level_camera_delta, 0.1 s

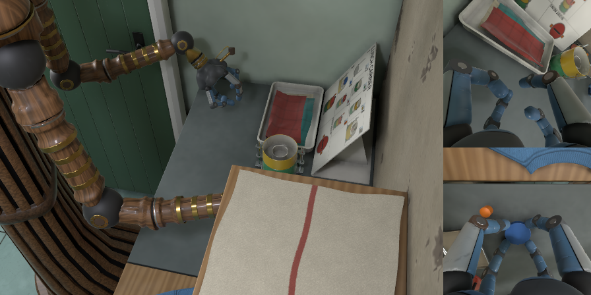R 36 1327 732, 0 100 0, -51 0 86, 55, tips 0 -34 179, 37 0 179, 0 40 179, -37 0 179. L -27 1249 1324, 62 74 -27, 65 -67 -36, 27, tips 0 19 171, 34 0 132, 0 -27 179, -34 0 132. Base. Camera 2155, -5 75 66, 100 6 0

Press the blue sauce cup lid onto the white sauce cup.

R500499500500500500484t500506498i491500497m500489497r510500496 L500500500500500500501t500501501i500500500m500500501r500500501 B500500500
